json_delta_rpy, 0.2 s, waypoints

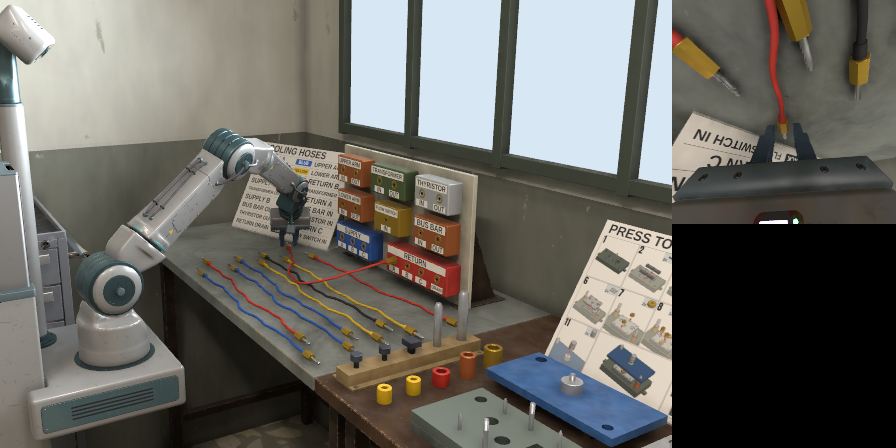R 657 350 26, 19 50 -85, -93 37 1, 26. Base. Camera -266 -1459 611, 50 83 -25, 86 -51 0

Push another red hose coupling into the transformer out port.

{"arm": {"position": {"x": 0.6, "y": -0.6, "z": -11.3}}}
